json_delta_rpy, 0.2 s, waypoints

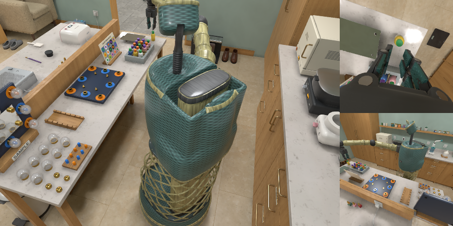R 934 -495 140, 0 2 -100, -83 -56 -1, 30. Base. Camera -636 629 1015, 54 -47 -70, -64 -77 2

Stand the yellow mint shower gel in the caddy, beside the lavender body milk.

{"arm": {"position": {"x": 10.5, "y": -18.2, "z": -7.8}, "rotation": {"roll": -0.6, "pitch": -0.1, "yaw": -0.4}}}
